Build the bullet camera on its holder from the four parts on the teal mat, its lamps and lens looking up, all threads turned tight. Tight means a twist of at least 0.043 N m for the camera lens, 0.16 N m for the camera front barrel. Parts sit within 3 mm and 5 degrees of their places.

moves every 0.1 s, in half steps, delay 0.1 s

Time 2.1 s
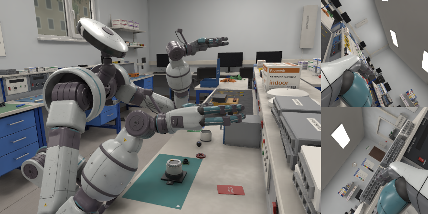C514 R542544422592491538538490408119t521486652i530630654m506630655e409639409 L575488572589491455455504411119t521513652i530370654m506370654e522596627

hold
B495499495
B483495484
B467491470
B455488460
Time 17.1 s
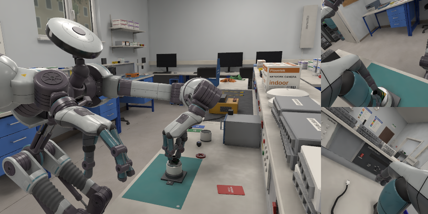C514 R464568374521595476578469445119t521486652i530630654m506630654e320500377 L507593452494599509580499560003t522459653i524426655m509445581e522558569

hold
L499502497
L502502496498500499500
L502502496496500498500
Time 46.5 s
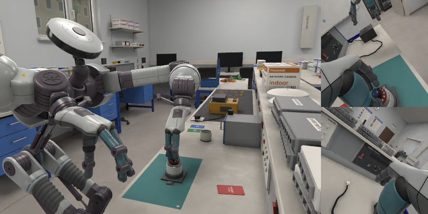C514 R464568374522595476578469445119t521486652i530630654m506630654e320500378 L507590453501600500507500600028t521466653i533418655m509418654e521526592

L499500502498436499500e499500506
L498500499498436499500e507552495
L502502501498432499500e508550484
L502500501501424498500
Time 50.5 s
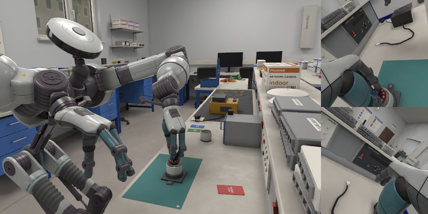C514 R464568374522595476578469445119t521486652i530630654m506630654e320500378 L507590453502600501474500597013t521461653i534427655m509428654e518511589

L503504499498560504500
L501506498498560504500e518578509
L501506498499562502500e522620498
L501506498500566500500i499507498m500503499
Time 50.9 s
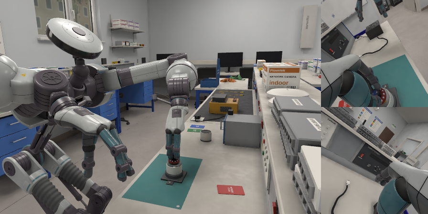C514 R464568374522595476578469445119t521486652i530630654m506630654e320500378 L507590453502600500519500598013t521461653i534427655m509428654e521526591

L501506498501570503500
L499508497502578501500
L499508497502588501500
L501508498502596501500e503544413
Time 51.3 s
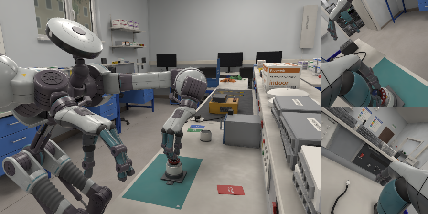C514 R464568374522595476578469445119t521486652i530630654m506630654e320500377 L507590453502600499563499578013t521461653i534427655m509428654e523539585

L499508497504602502500e498526397
L499508497504584502500t500495499i499504499m500502500e495512407
L499506497504548502500t500501500i500501500m500501500
L498506499503518499500i500499500m500499500
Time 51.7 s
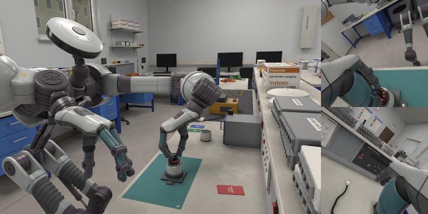C514 R464569374521595476578469445119t521486652i530630654m506630654e320499377 L506590453501600499597500525013t522461653i534427655m509428655e522545567

L500508500503506499500t500501500
Li500499500m500498500
Lt500501500i500499500m500498500
Lt500505500i500495500m500494500
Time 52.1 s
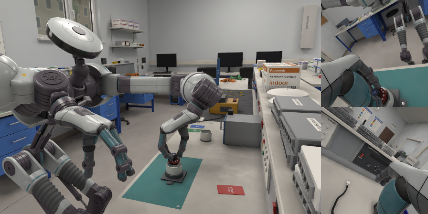C514 R464568374522595476578469445119t521486652i530630654m506630654e320499377 L506591453501600500598499520017t522463653i534426655m509426654e522545564

Lt500507500i500489500m500491500
Lt500504500i499491499m500493500
Lt500501500i499496499
L500498500500476500500t500498499
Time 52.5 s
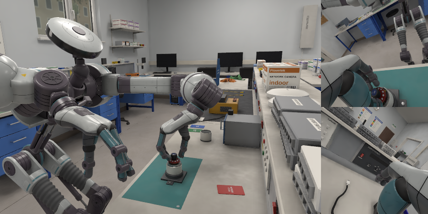C514 R464568374522595476578469445119t521486652i530630654m506630654e320499377 L506591453501600500598499520031t521468653i534416655m509418654e522545564

L500494500500434500500t500498500i500502500e506490571
L502492501498406499500t500498500
L503492504498402499500e501468602
L501496503496408500500e496456588
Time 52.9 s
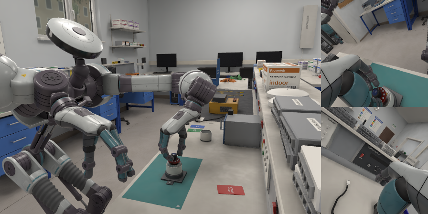C514 R464568375522595476578469446119t521486652i530630654m506630654e320499378 L507590453502600502570498571028t522466653i534418654m509418654e523541579

L500498500496418500500
L500498500496426500500e492448554
L499498502496430500500
L499498502496434500500e489434526
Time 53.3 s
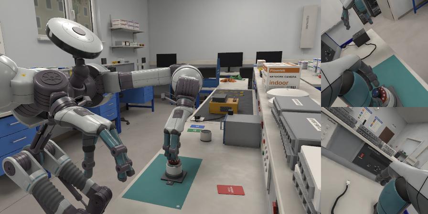C514 R464568374522595476578469445119t521486652i530630654m506630654e320500378 L507590453502600501527499596027t522466653i534418654m509418654e522533589

L499498502497438501500
Re498500499 L497498501498438499500e497482505
L497500501498432499500e505538494
L500500500498426499500e509554482
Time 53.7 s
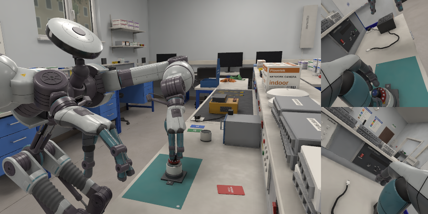C514 R464568374522595476578469445119t521486652i530630654m506630654e320500378 L507590453501600500480500598027t522466653i534418654m509418654e520523592

L502500501500420500500
L499498497501414498500
L496500498502410496500
L497500496502404496500e500484401
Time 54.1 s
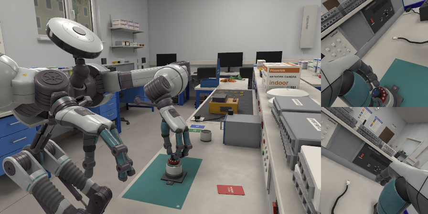C514 R464568374521595476578469445119t521486652i530630654m506630654e320500377 L507590453500600499427500569027t522466653i534418654m509418654e522529586

L499500497501396498500e494478386
L498500499503392499500e487474378
Re498498499 L498498499504392497500e473430375
L496500498505394498500e454386376
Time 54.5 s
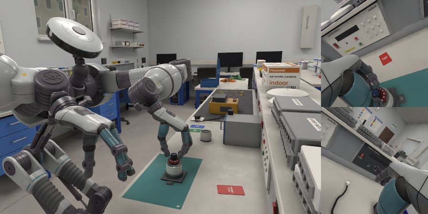C514 R464569374521595476578469445119t521486652i530630654m506630654e321500377 L506591453499600498401499489027t522466653i534418654m509418654e519522559

L499496497505392498500e444386383
L501494498505392498500e443412393
L500498500504394500500e445430408
L500498500503424499500t500496500i500504500m500504500e457448436
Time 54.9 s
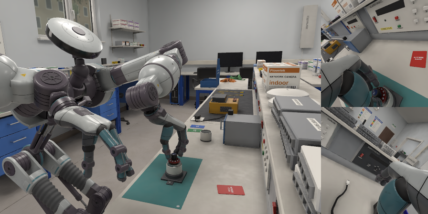C514 R464568374521595476578469445119t521486652i530630654m506630654e320500377 L506590453501600499430500429027t522466653i534418654m509418654e511506542

L501496498503466499500t500495500i500505500m500505500
hold
Lt500495500i500505500m500505500
Lt500496500i500505500m500505500
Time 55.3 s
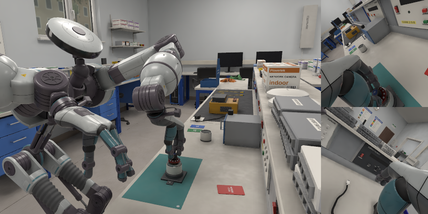C514 R464568374522595476578469445119t521486652i530630654m506630654e320500377 L506590453501600500450500414019t522462653i534423655m509422654e505499534

Lt499500500i500505500m500505500
Li500499500m500505500
Lt500495498i499502499m500501499
Lt501490498i499503499m500501499
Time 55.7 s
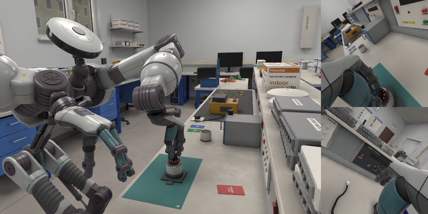C514 R464568374522595476578469445119t521486652i530630654m506630654e320500377 L506590453501600500449501414016t521462654i534425655m509427655e505499534

Lt501490498i499504499
L500502500500530500500
L502504501500574500500t501493498m499503498e504476536
L501504503500600500500t501492498i499505498
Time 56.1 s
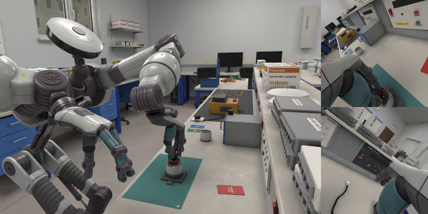C514 R464569374522595476578469445119t521486652i530630654m506630654e320500377 L506590453501600500430501429014t521460653i533425655m509426654e506497537

L499504502500606500500t501491498m500504499e527500582
L501504503498606499500t502490498i499506499e542532601
L502504501497606501500m500504499e549554618
L502504501497606501500t502490497
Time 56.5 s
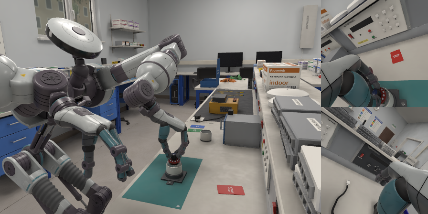C514 R464568374522595476578468446119t521486652i530630654m506630654e320500378 L506590453501600501400501499014t521460653i533425655m509426654e513501557

L502506501497606501500
L500506500497604501500e516526615
L502506501497598501500
L502504501497588501500e506524587
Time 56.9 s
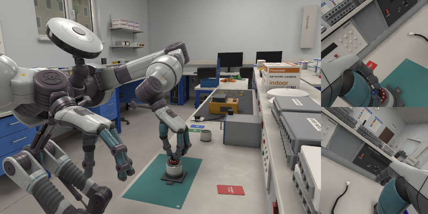C514 R464568374522595476578468446119t521486652i530630654m506630654e320500378 L507590453502600501421501561013t521460653i533426655m509427654e517505574

L502506501496578503500
L501504498498570504500
L501504498498566504500
L501506498499562502500e505526521
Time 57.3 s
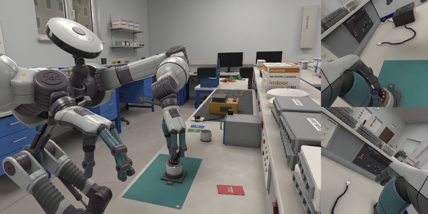C514 R464568374522595476578469445119t521486652i530630654m506630654e320500378 L507590453502600500472500596013t521460653i533426655m509427654e518511589

L501506498499560502500
L501506498499560502500e516574508
L501506498499562502500e521616502
L503508499501566503500e519620490
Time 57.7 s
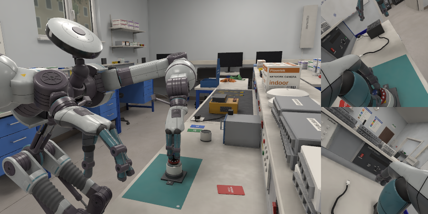C514 R464568374522595476578469445119t521486652i530630654m506630654e320500378 L507590453503600500511500599013t521460653i533426655m509427654e520518591

L501508498501570503500
L499508497502576501500
L499508497502584501500
L499508497504594502500e504542412
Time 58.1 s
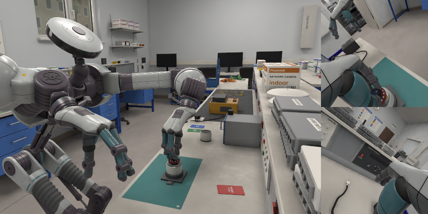C514 R464568374522595476578468445119t521486652i530630654m506630654e320499377 L507591453502600499561499580013t521460653i533426655m509427654e522538586

L499508497504600502500e499524398
L497508496504590502500t501494499i500503499m500502500e496514401
L497506496504556500500t500499500i500501500m500501500
L498506499503524499500t500501500i500499500m500499500
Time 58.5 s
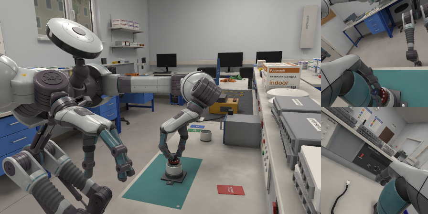C514 R464569374521595476578469445119t521486652i530630654m506630654e320500378 L506591453501600499597500526014t522460653i534426655m509427654e522545568

hold
Lt500501500i500499500m500498500
Li500499500m500498500
Lt500504500i499495500m500495500
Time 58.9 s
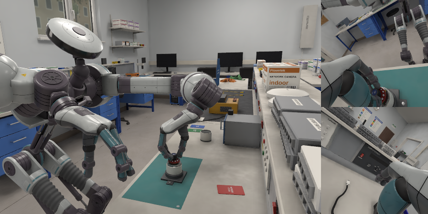C514 R464568374522595476578469445119t521486652i530630654m506630654e320500378 L506591453501600499598499521017t522462653i534424655m509425654e522545564

Lt500506499i500492499m500493500
Li500494499
Lt500502500
L500500500500498500500t500499500
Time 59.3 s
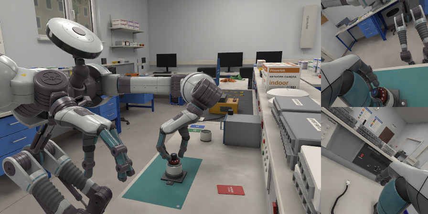C514 R464568374522595476578469445119t521486652i530630654m506630654e320500378 L506591453501600499598499521029t521468653i533418654m509419654e522545564

L500498500500466500500i500501500
L502494501500424500500e506486580
L503492504500402500500
L503492504497402501500e499462597
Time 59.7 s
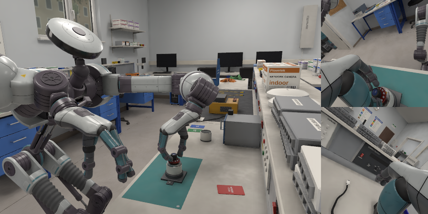C514 R464569374522595476578469445119t521486652i530630654m506630654e320500378 L507591452502600501584498554028t522466653i533418654m509418654e523544571

L499498502496410500500e495454583
L500498500496422500500
L500500500496428500500e491444547
L500498500496432500500
